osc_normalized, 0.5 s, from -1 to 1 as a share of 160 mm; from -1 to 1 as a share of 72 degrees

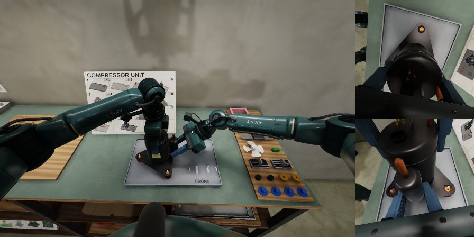R 467 -47 81, -2 78 -62, 100 2 0, 34. L 476 15 131, 0 2 -100, 99 -14 0, 84. Base. Head -8 41. Camera 115 -12 553, 74 -11 -66, -14 -99 0

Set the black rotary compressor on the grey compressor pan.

[-0.012, -0.004, -0.019, 0.014, -0.034, -0.001, 1.00, -0.026, -0.009, -0.014, 0.009, -0.026, -0.006, -0.34, 0.000, 0.000, 0.000, 0.000, 0.000]
